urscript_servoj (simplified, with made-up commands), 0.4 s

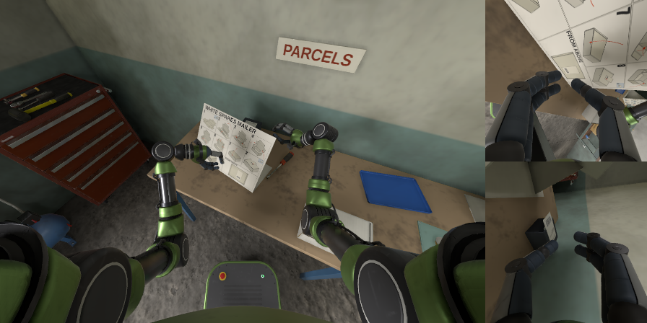R joints 12 27 90 36 -96 -54, 721 -167 1029, 60 78 -18, 11 14 98, 24, tips 0 -21 146, 12 20 146, -12 20 146. L joints 9 12 113 74 -93 123, 549 110 994, 18 -54 -82, 20 -80 57, 15, tips 0 16 145, 12 -15 146, -12 -15 146. Torso joints 592. Base. Head 0 53. Camera 108 -1 1589, 60 0 -80, 0 -100 0
right: servoj([0.2142, 0.4675, 1.5793, 0.6259, -1.6812, -0.9439])
right: rq_move(207)
right: set_thumb([0.000, -0.021, 0.146])
right: set_index([0.012, 0.020, 0.146])
right: set_middle([-0.012, 0.020, 0.146])
left: servoj([0.1622, 0.2081, 1.9679, 1.2911, -1.6278, 2.1430])
left: rq_move(226)
left: set_thumb([0.000, 0.016, 0.145])
left: set_index([0.012, -0.015, 0.146])
left: set_middle([-0.012, -0.015, 0.146])
set_torso([0.592])
set_base([0.000, 0.000, 0.0000])
set_head([0.0002, 0.9188])

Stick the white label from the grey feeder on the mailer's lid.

right: servoj([0.1878, 0.4752, 1.5233, 0.6135, -1.6280, -0.9529])
right: set_index([0.012, 0.020, 0.147])
right: set_middle([-0.012, 0.021, 0.146])
left: rq_move(225)
left: set_thumb([0.000, 0.017, 0.145])
left: set_index([0.012, -0.016, 0.146])
left: set_middle([-0.012, -0.016, 0.146])
set_base([0.000, 0.000, 0.0002])
